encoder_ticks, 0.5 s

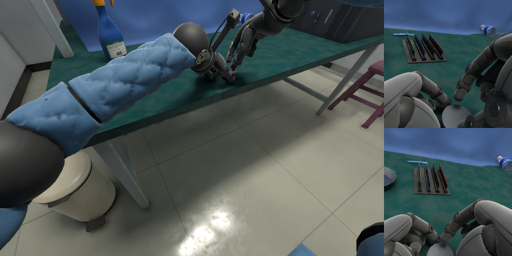R joints 7 113 36 117 87 -66 84, 645 -360 54, 13 31 -94, 84 -53 -6, 16, tips 17 24 123, 26 69 124, 6 43 73, -13 40 65. L joints 118 -23 -77 54 60 -51 92, 653 -346 12, -17 -71 -68, -98 14 10, 20, tips 17 -21 123, 25 -69 125, 6 -45 63, -14 -43 56. Torso joints 7. Camera 313 -40 243, 60 -33 -73, -48 -88 0
2132,3338,2459,3375,3034,1302,3000,16,17,24,123,26,69,124,6,43,73,-13,40,65,3390,1784,1168,2659,2735,1466,3097,20,17,-21,123,25,-69,125,6,-45,63,-14,-43,56,7

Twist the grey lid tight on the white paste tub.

1998,3314,2579,3204,3319,1358,2234,22,17,20,123,26,72,125,6,43,75,-13,40,67,3389,1783,1167,2658,2733,1467,3098,4,24,-58,110,23,-32,108,6,-45,63,-14,-43,56,7
